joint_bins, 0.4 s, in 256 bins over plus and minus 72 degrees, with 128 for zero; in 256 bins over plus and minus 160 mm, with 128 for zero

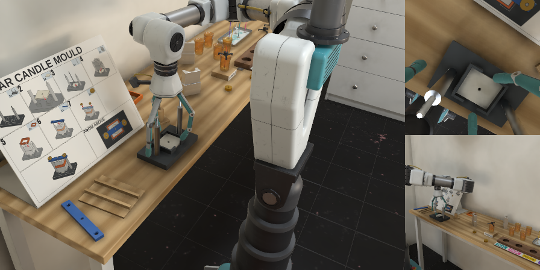R joints 80 40 -87 122 -101 91 -10, 358 -73 53, -2 0 -100, 2 -100 0, 104, tips 0 -87 200, 38 22 199, -38 22 200. Torso joints 330. Base. Camera -131 678 718, 36 -72 -59, -87 -49 6

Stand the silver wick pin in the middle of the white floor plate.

139 128 138 129 144 137 130 136 128 139 128 128 128 128 128 128 128 128 128 128 128
